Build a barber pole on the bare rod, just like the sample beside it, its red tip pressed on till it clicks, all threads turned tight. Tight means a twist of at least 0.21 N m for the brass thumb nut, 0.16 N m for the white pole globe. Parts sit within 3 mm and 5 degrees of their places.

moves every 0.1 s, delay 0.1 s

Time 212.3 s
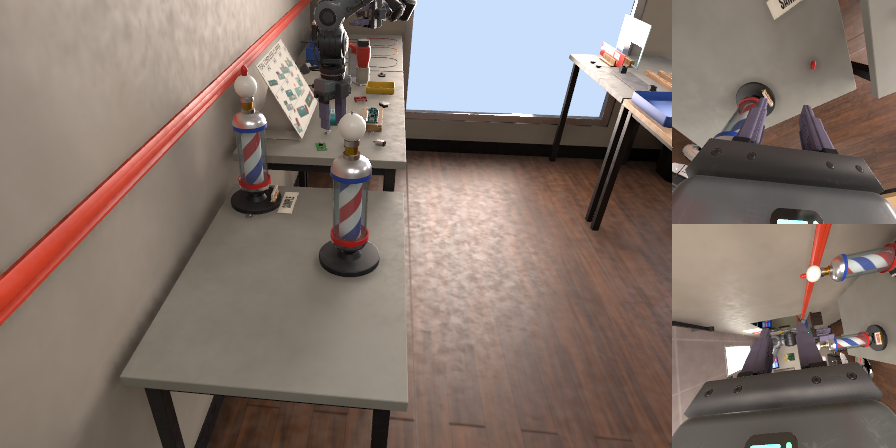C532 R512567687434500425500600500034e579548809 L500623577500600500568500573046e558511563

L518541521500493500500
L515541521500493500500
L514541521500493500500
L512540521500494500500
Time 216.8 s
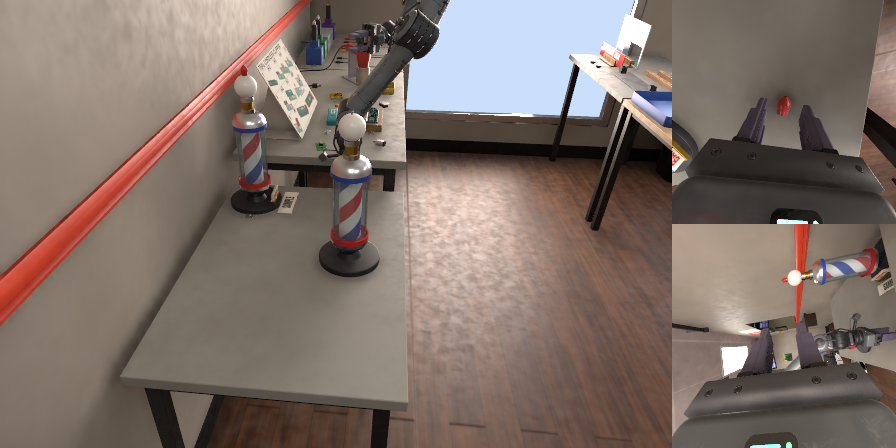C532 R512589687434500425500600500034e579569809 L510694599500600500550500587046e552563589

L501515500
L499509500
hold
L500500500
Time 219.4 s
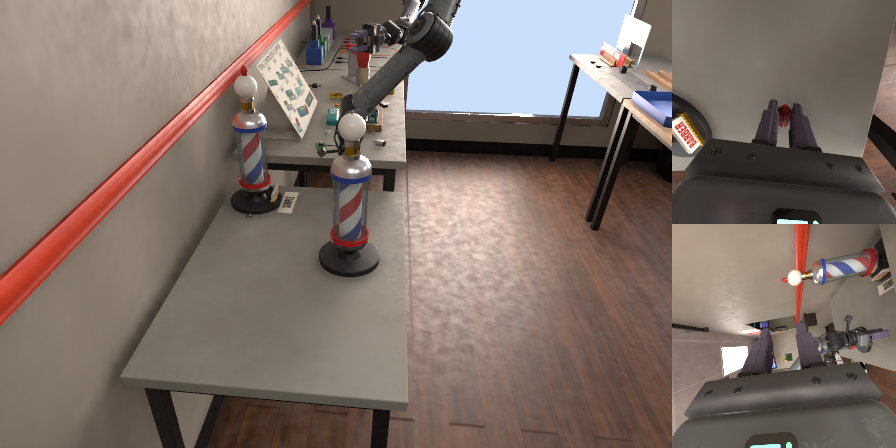C532 R512589687434500424500600500034e579569809 L508683591493599490538512592020e563558577

L493455472489484512500
L495454472489484514500
L497453473490484515500
L499454475491484515500
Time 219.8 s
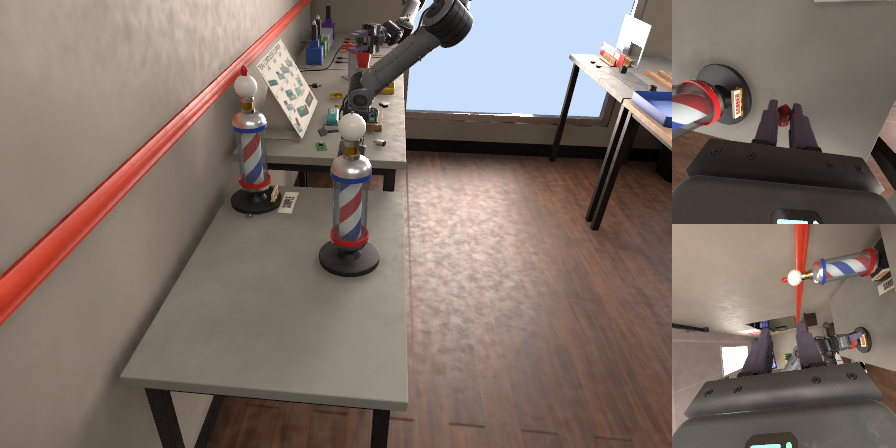C532 R512589687434500424500600500034e579569809 L505662579479593471512532594020e570545565

L500454477492484515500
L501454478492485515500
L502453477492486517500
L504452477492486518500
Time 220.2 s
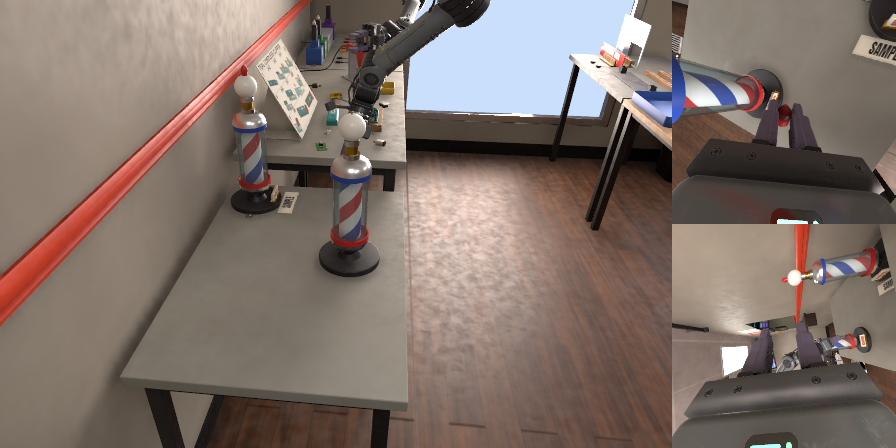C532 R512589687434500424500600500034e579569809 L505641569467582454481542589020e575531557

L506451478493486519500
L506450479494487520500
L506456480494489518500
L505466484495492514500
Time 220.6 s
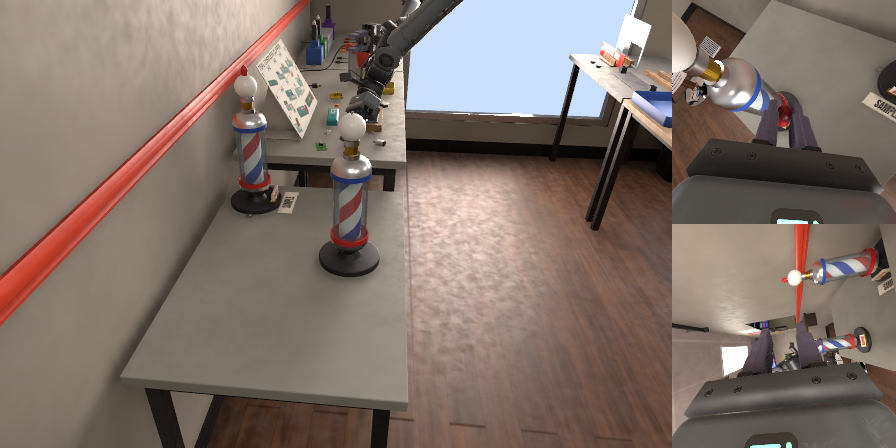C532 R512589687434500425500600500034e579569809 L508619560456566439452541578020e578515553

L504473488497495511500
L503475489497495511500
L502477490497496510500
L502480491498497509500
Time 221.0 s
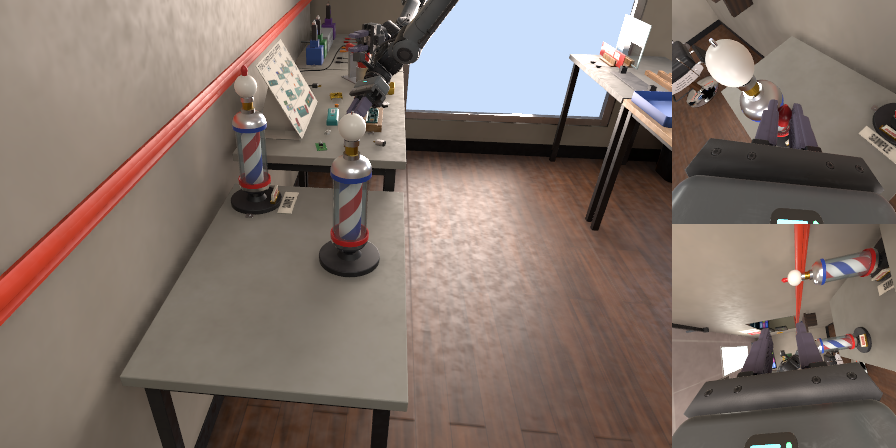C532 R512589687434500425500600500034e579569809 L510607555451554432439535571020e579510552

L502481489498497509500
L502483489497496509500
L502483489497496509500
L501486492498498508500e504518503
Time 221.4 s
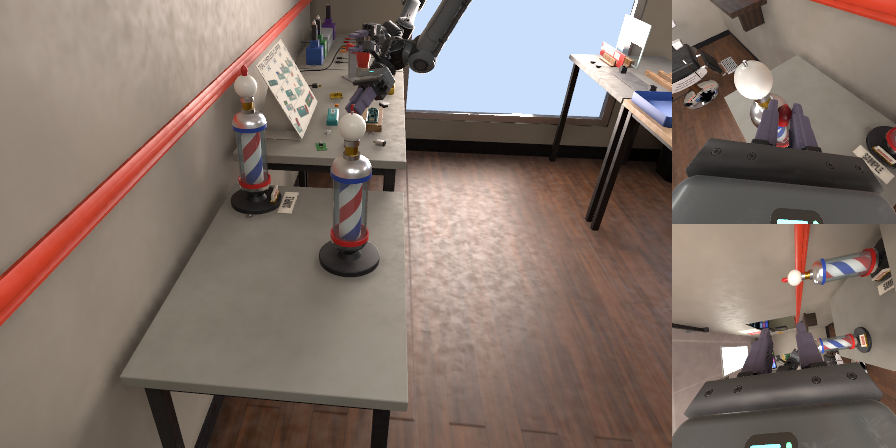C532 R512589687434500425500600500034e579569809 L512599551449546428431528567020e580517553

L497492498499499505500e510520503
L498497500499500503500e515520503
L502494494499499503500e521513502
L503491490498498504500e523511501
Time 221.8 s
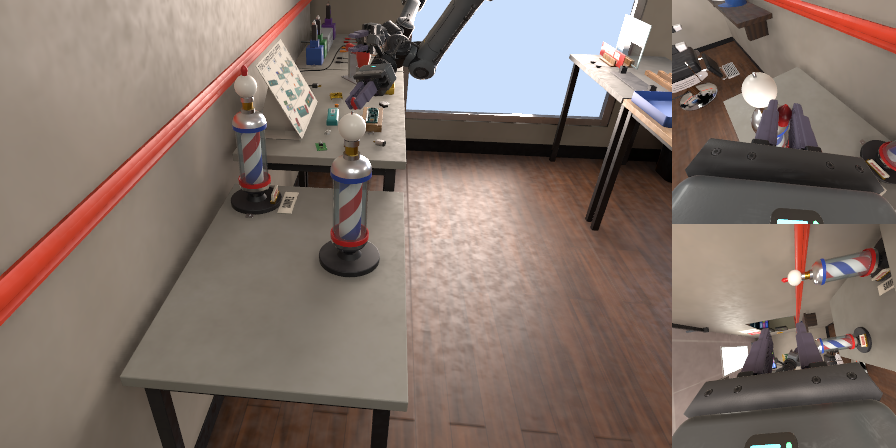C532 R512589687434500425500600500034e579569809 L511595550447541426428524565020e587523554

L502493493499499503500e520511503
L501494496499499503500e519511503
L502493495499499503500e519511504
L501493495499499503500e515508503
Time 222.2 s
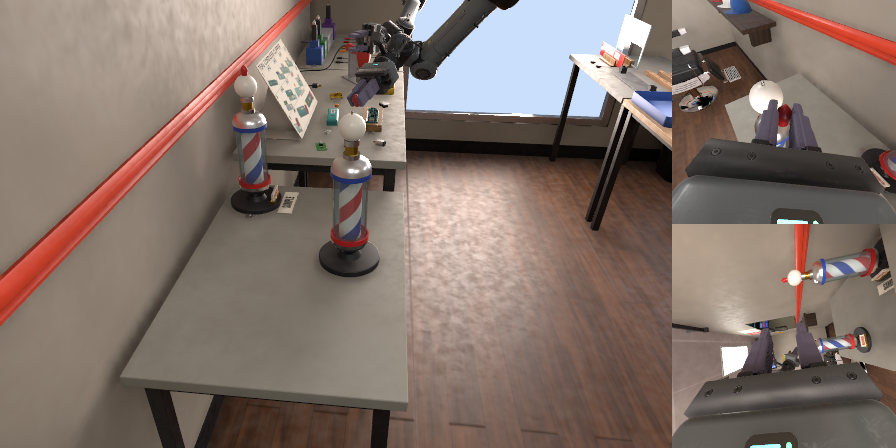C532 R512589687434500425500600500034e579569809 L512592547446538424426521563020e595528555

L501494496499499503500e509504501
L501494496499499504500e506503501
L501494496499499503500e507501500
L501495497500499503500e508502501
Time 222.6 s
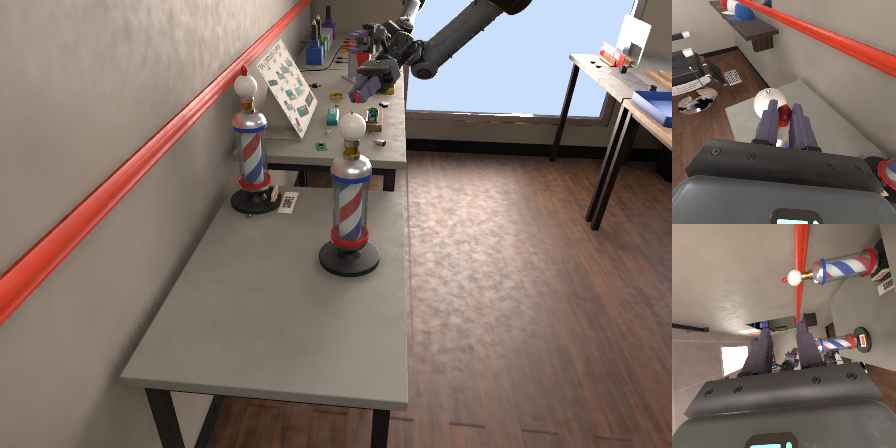C532 R512589687434500425500600500034e579569809 L513589545446534423424518562020e598529556

L501495497500499503500e508503502
L501494497499499503500e507503501
L500491492499499506500e510503502
L499486480498498512500e518504504
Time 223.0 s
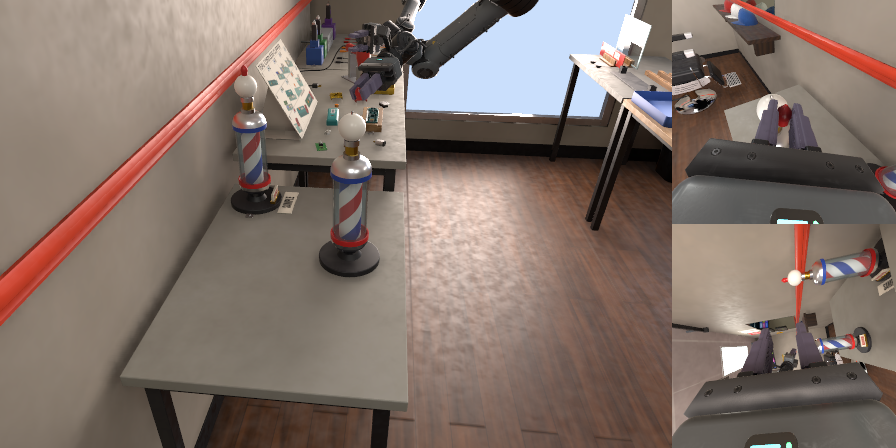C532 R512589687434500425500600500034e579569809 L513587543445531422422515561020e602531557

L497486471497497515500e522508507
L494496471498498512500e518513509
L492505477499499508500e512516509
L492509485e509518510
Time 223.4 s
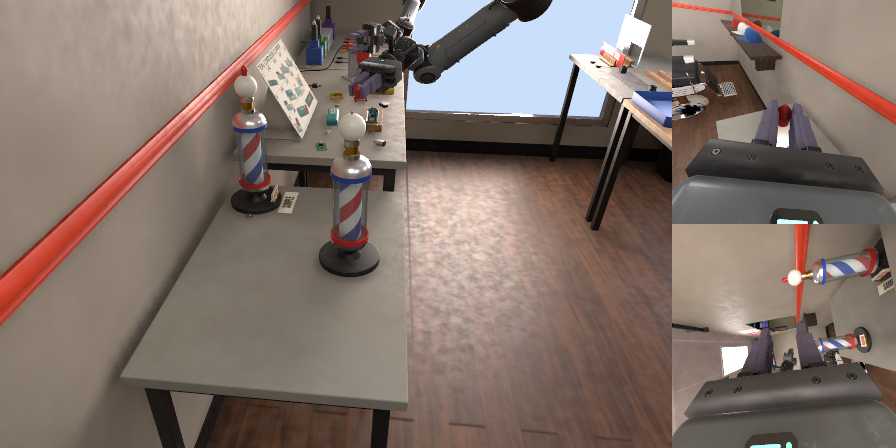C532 R512589687434500425500600500034e579569809 L511583532444518419418502558020e610536560

L494508491e507515509
L497505496
L498502498
hold
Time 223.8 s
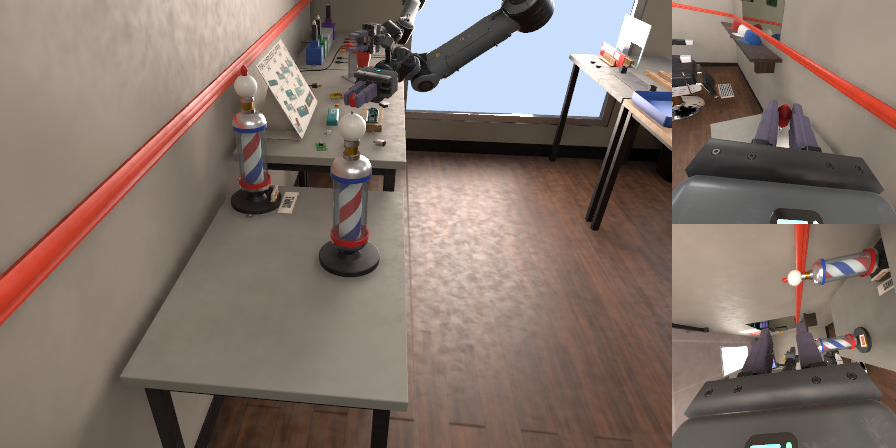C532 R512589687434500425500600500034e579569809 L509586528443517419418500558020e612540563

L500500500
hold
hold
L500503500498500500500
L500506500496500501500
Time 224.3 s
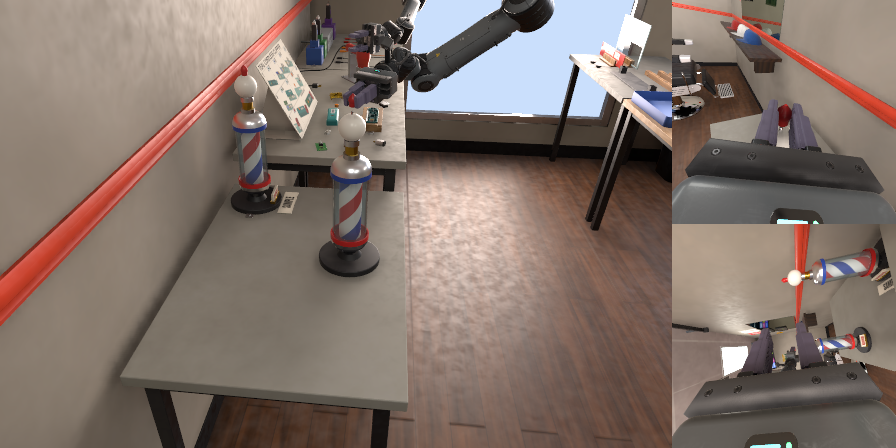C532 R512589687434500425500600500034e579569809 L509586528443517419418501558020e611540563

L500507501
L500506500499500500500
L500505499
L500506500
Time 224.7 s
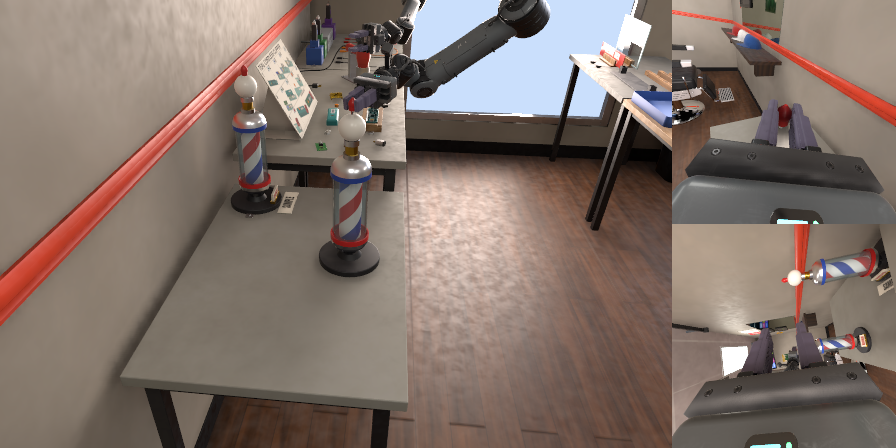C532 R512589687434500425500600500034e579569809 L509589528443513419418502558020e610544564

hold
hold
hold
L501502500
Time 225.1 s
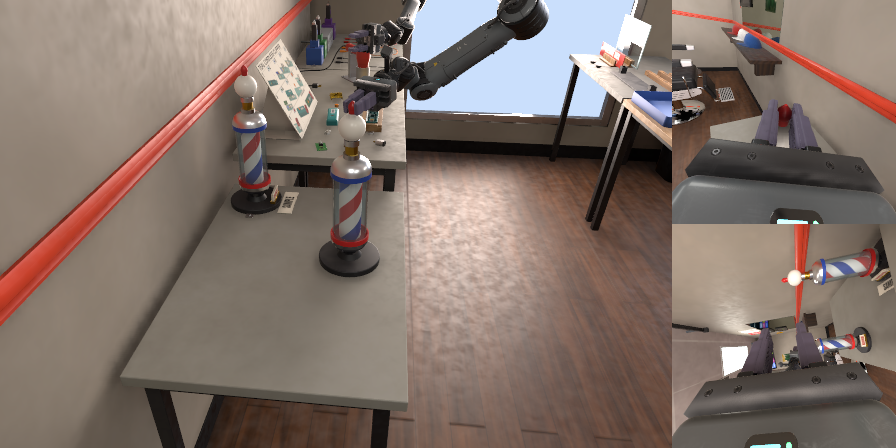C532 R512589687434500425500600500034e579569809 L509590528443514419418502558020e610544565

L503504501500500499500
L504506501
L505508501501500498500
L506510501501499497500
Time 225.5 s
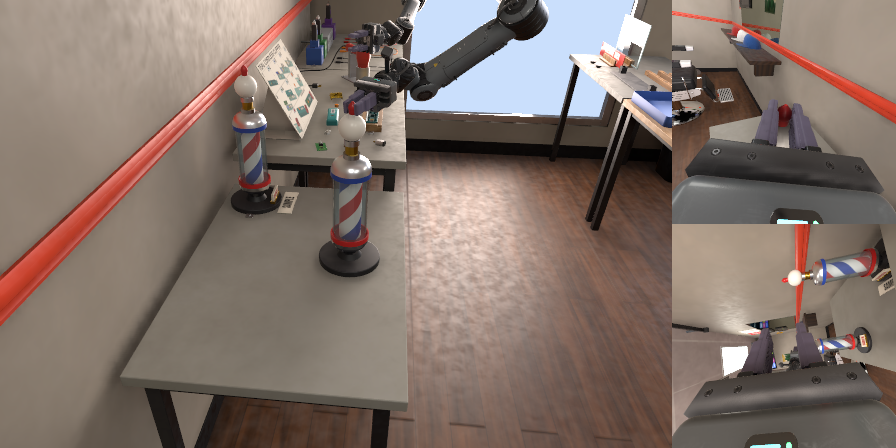C532 R512589687434500425500600500034e579569809 L509591528442513419419502558020e611545565

L507512502502499496500
L507513502
hold
hold
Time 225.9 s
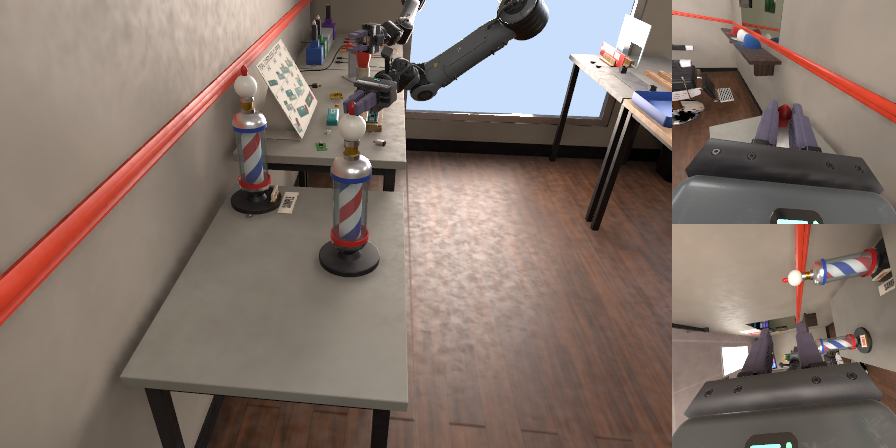C532 R512589687434499425500600500034e579569809 L509591528443513419419502558020e611545565

L508514502
L509516502502499495500
hold
L509516503
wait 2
L509517503503499495500
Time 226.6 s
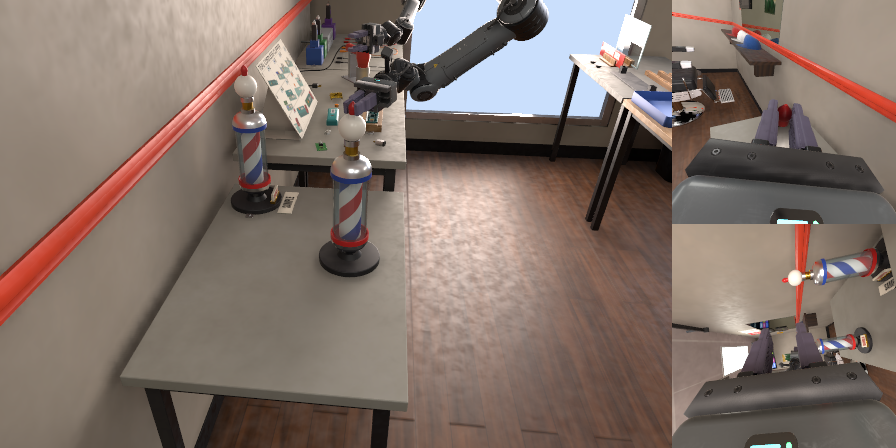C532 R511589687434499425500600500034e579569809 L509591528443513419419503558020e611545565

L509518503504498495500
hold
L510517503
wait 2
L508515503503499496500
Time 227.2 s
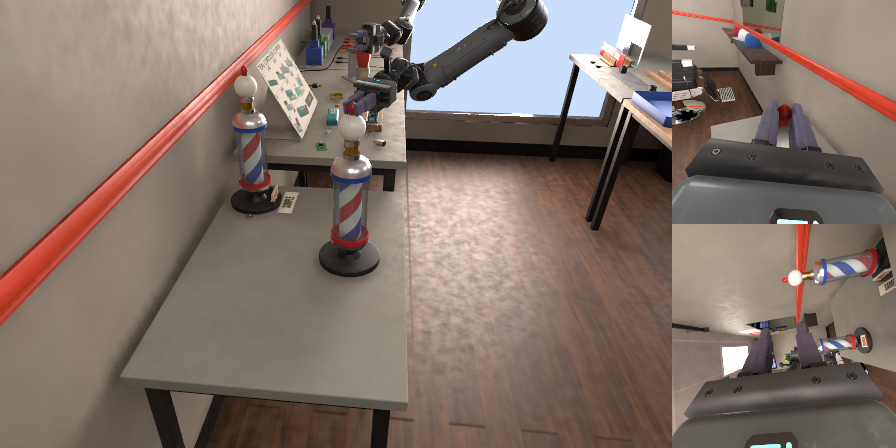C532 R511588687434499425500600500034e579569809 L509591528443514419418503557020e611545565

L507512502502500497500
L506510502
L505508501502499498500
L504506501501499499500
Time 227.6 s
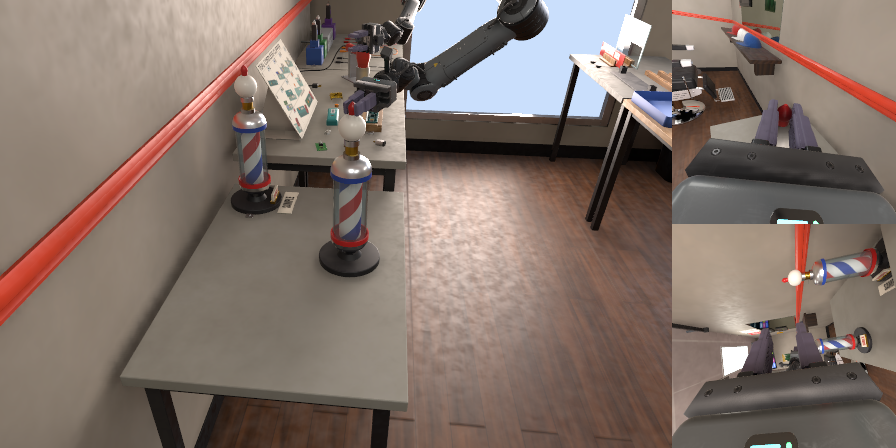C532 R512589687434499425500600500034e579569809 L509591528443514419418502558020e611545565

L503503501
L501501500501500500500
L500499500
L500499500500500500500
